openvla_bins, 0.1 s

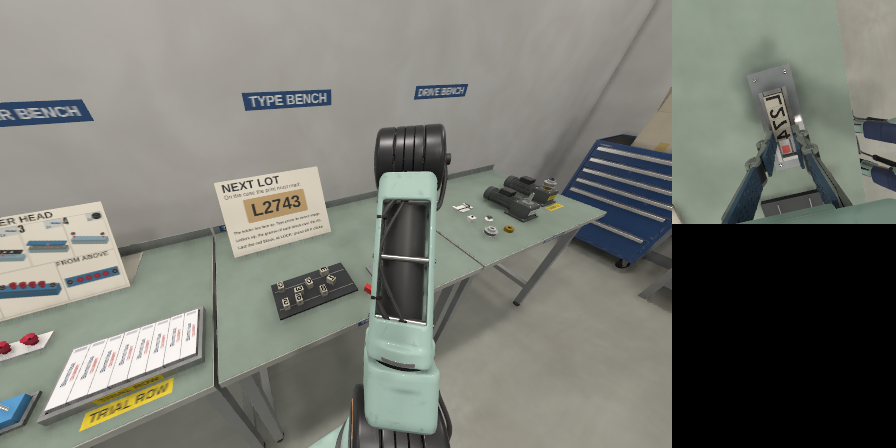R 208 117 817, 0 81 58, 42 53 -74, 27. Base. Camera 633, 0 -82 -58

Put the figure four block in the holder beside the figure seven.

128 128 128 128 128 128 76 128 128 128
